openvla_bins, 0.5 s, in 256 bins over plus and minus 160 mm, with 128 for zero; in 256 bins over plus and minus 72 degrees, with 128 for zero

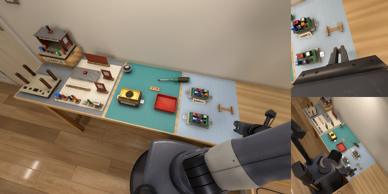R 445 130 650, 12 -5 99, 98 19 -10, 11. Base. Head 14 60. Camera 706, 0 -50 -86

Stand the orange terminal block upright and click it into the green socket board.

94 121 130 117 146 178 0 128 128 128 128 128
